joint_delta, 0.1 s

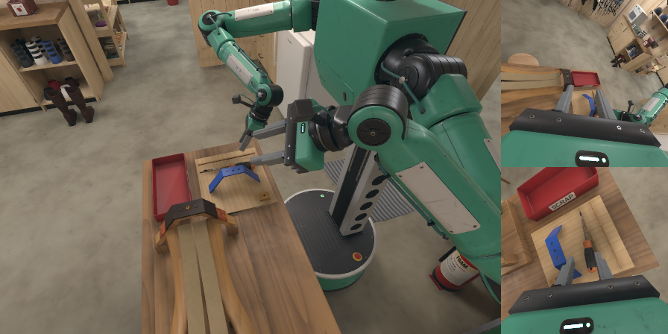R joints 82 23 -113 129 40 -86 -49, 435 -48 137, 48 1 -88, -25 -96 -14, 40. L joints 11 68 19 135 -91 70 33, 480 321 457, 66 -52 -54, -36 -85 38, 44. Torso joints 775. Base. Camera 583 676 798, -16 -67 -73, -96 26 -3

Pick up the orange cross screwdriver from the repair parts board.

R469469455460444494496500 L502502497501499498502500 B500500500
